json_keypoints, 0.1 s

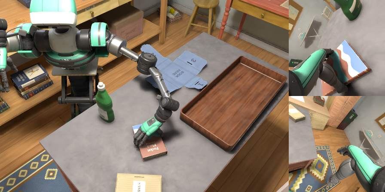R 472 -114 1272, 0 0 -100, 100 0 0, 96, tips 15 -12 123, 21 106 124, 4 106 125, -13 107 122, -28 104 102. L 580 463 967, 21 6 -98, -27 96 0, 96, tips 15 18 120, 21 -115 119, 4 -112 122, -13 -112 119, -27 -101 104. Base. Camera 1206 430 1967, -67 1 -74, 2 100 0
{"right": {"points": [472.4, -114.5, 1392.0, 414.2, -114.4, 1272.1, 530.2, -114.4, 1271.9], "thumb": [14.9, -12.0, 123.1], "index": [21.1, 105.6, 124.2], "middle": [3.9, 106.3, 125.3], "ring": [-12.5, 106.7, 121.6], "little": [-28.1, 104.4, 102.2]}, "left": {"points": [555.2, 455.3, 1084.5, 564.8, 518.5, 967.6, 596.1, 406.8, 967.3], "thumb": [15.5, 18.2, 119.6], "index": [20.8, -114.7, 118.9], "middle": [3.9, -111.9, 122.3], "ring": [-12.6, -111.8, 119.0], "little": [-27.0, -101.4, 103.8]}, "base": [0.0, 0.0, 0.000]}

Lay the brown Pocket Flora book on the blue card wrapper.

{"right": {"points": [472.4, -114.3, 1392.2, 414.2, -114.1, 1272.3, 530.2, -114.1, 1272.2]}, "left": {"points": [555.0, 455.6, 1110.3, 565.3, 518.7, 993.3, 596.5, 407.0, 993.3], "thumb": [12.5, 4.2, 122.6], "index": [20.8, -98.7, 123.9], "middle": [3.9, -103.9, 123.3], "ring": [-11.7, -106.6, 121.0], "little": [-27.8, -105.1, 101.2]}, "base": [0.0, 0.3, 0.000]}
